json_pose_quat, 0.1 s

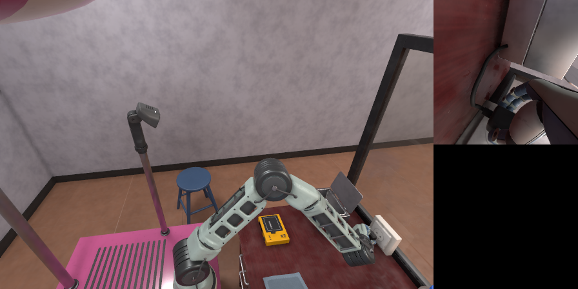R 1013 -61 56, 89 2 -46, -3 100 -1, 29, tips 14 17 104, 21 59 105, 6 59 106, -9 36 47, -18 36 43. Camera 353 -554 911, 6 84 -54, 99 -11 -5
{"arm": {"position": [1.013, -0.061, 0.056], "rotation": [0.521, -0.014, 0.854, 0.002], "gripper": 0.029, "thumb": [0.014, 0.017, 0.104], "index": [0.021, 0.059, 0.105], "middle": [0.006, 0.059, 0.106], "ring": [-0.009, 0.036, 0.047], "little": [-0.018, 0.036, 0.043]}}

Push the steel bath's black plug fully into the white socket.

{"arm": {"position": [1.013, -0.061, 0.057], "rotation": [0.522, -0.023, 0.853, -0.005], "gripper": 0.014, "thumb": [0.016, 0.058, 0.084], "index": [0.017, 0.037, 0.097], "middle": [0.004, 0.036, 0.095], "ring": [-0.009, 0.035, 0.047], "little": [-0.018, 0.035, 0.043]}}
